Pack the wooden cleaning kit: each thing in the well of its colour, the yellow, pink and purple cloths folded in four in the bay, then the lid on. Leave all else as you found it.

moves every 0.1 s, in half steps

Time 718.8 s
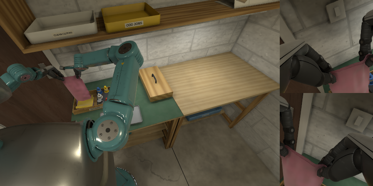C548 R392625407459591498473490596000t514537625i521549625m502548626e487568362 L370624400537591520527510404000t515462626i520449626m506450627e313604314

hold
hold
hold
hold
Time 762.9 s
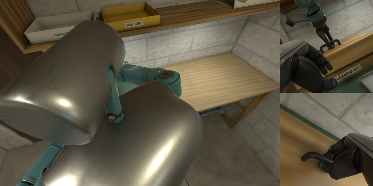C548 R401669412500600497510503599000t514553619i522549623m504550623e471605386 L401675360525577559519556419020t515470624i521436625m504435625e385634243

R501498498
R501498498500500500500
Rt514522485
hold
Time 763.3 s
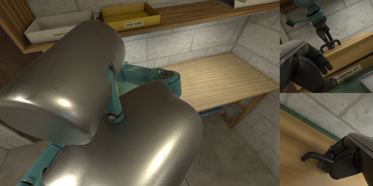C548 R401669411500600496511504599000t514553619i522549623m504550623e471605386 L401675360525577559519556419020t515470624i521436625m504435625e385634243

Rm501493496
hold
hold
R501500498
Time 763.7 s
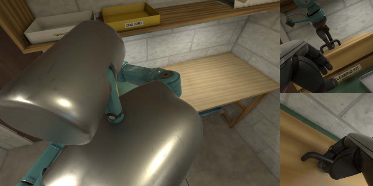C548 R401669411500600496511504599000t515553619i522549623m504550623e471605386 L401675360525577559519556419020t515470624i521436625m504435625e385634243

Rt514522485e498494501
R500500500
R499500502
Rt515522485
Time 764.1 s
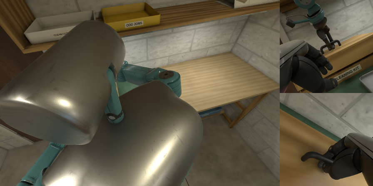C548 R401670411500600496511504599000t515553619i522549623m504550623e471605386 L401675360525577559519556419020t515470624i521436625m504435625e385634243

R501502498
hold
R500502500
hold
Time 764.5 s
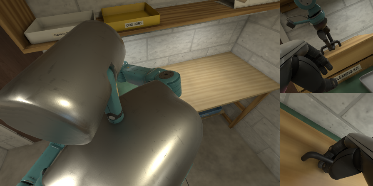C548 R401670411500600497511503599000t515553619i522549623m504550623e471605386 L401675360525577559519556419020t515470624i521436625m504435625e385634243

R500502500
R500502500
hold
R500500500
